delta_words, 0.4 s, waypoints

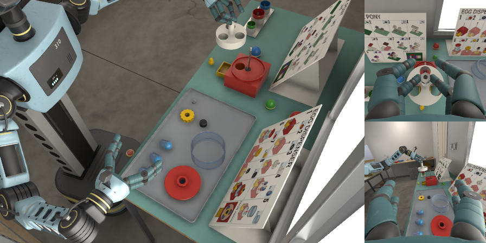R -171 731 383, 52 7 85, 84 13 -53, 112, tips 19 -66 131, 19 66 131, -19 66 131, -19 -66 131. L 128 756 932, 68 60 -41, -52 0 -85, 35, tips 19 26 131, 19 -26 131, -19 -14 130, -19 15 130. Base. Camera 1061, -6 83 55, 100 7 0

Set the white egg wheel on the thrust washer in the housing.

R right 0 L right 73 down 4 near 45 tipaway 0t500500500i500500500m500511496r500490496 B500500500
